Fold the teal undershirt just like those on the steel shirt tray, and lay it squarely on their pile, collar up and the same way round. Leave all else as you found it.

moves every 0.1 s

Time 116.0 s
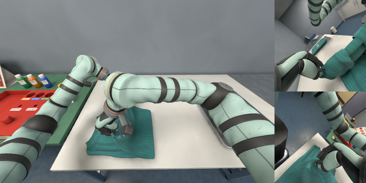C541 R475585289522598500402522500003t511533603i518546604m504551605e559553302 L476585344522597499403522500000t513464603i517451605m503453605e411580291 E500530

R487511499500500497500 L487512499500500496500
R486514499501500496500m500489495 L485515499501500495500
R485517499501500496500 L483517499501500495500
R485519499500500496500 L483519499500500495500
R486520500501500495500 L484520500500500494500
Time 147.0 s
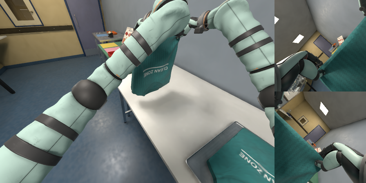C541 R549526385475582551464443574003t514535603i517551605m503551605e594544291 L501526363475582551536557426003t511467603i518452605m502450606e464546297 E500530

hold
hold
hold
hold
L498498497
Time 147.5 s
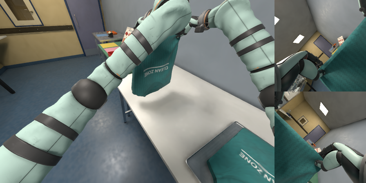C541 R549526385475582551464443574003t514535603i518551606m503551605e594544291 L501526363475582552536557426003t511467603i518452605m502450606e464546297 E500530

hold
L498499497
hold
hold
hold
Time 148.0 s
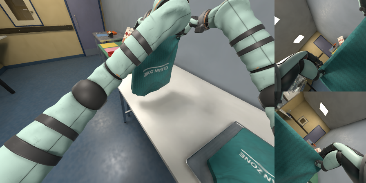C541 R549526385475582551464443574003t514535603i518551606m503551605e594544291 L500526362475582552536557426003t511467603i518452605m502450606e464547297 E500530

R499498498
hold
hold
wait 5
B499500498
B498501492
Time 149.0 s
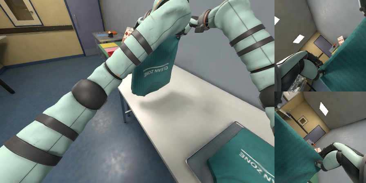C541 R549526385475582551464443574003t514535603i518551606m503551605e594544290 L501526362475582552536557426003t511467603i518452605m502450606e464547297 E500530

B496501483
B494502474
B492503466
B491504458
Li498520490 B489505450
